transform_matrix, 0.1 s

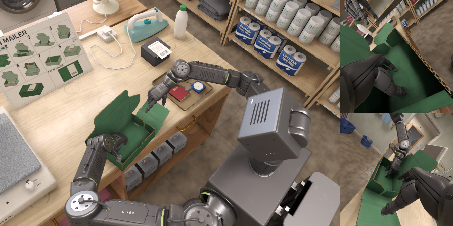R 515 -112 985, 3 24 -97, 15 96 25, 58, tips 14 -8 104, 13 88 104, 5 36 63, -8 34 57, -17 33 52. L 520 89 875, 1 0 -100, -21 98 0, 32, tips 13 -8 105, 13 -68 105, 6 -37 54, -8 -34 49, -18 -34 44. Base. Camera 80 405 1945, 32 -46 -83, -74 -66 9
right matrix: -0.989 0.147 0.031 0.515 0.150 0.958 0.243 -0.112 0.006 0.245 -0.969 0.985; gripper: 0.058; thumb: 0.014 -0.008 0.104; index: 0.013 0.088 0.104; middle: 0.005 0.036 0.063; ring: -0.008 0.034 0.057; little: -0.017 0.033 0.052
left matrix: -0.978 -0.210 0.005 0.520 -0.210 0.978 0.000 0.089 -0.005 -0.002 -1.000 0.875; gripper: 0.032; thumb: 0.013 -0.008 0.105; index: 0.013 -0.068 0.105; middle: 0.006 -0.037 0.054; ring: -0.008 -0.034 0.049; little: -0.018 -0.034 0.044
base: 0.000 0.000 0.000

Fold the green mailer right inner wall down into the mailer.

right matrix: -0.958 0.269 0.098 0.537 0.286 0.907 0.308 -0.109 -0.006 0.323 -0.946 0.981; gripper: 0.039; thumb: 0.013 0.007 0.105; index: 0.013 0.077 0.105; middle: 0.006 0.037 0.063; ring: -0.008 0.034 0.056; little: -0.017 0.033 0.050
left matrix: -0.978 -0.209 0.002 0.519 -0.209 0.978 -0.004 0.091 -0.001 -0.004 -1.000 0.864; gripper: 0.033; thumb: 0.013 -0.009 0.105; index: 0.013 -0.071 0.105; middle: 0.006 -0.038 0.054; ring: -0.008 -0.035 0.048
